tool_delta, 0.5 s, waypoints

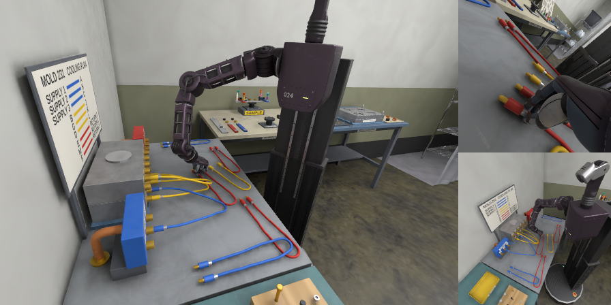R -104 555 888, -1 100 7, 79 -4 61, 4, tips 12 26 106, 22 42 105, 5 43 107, -8 34 51, -17 33 46. Base. Camera 572, 3 44 90, 100 -7 0

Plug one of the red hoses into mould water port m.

R591492482517497477496t502519495i496494498m499490496r500501496l500501498 B500500500
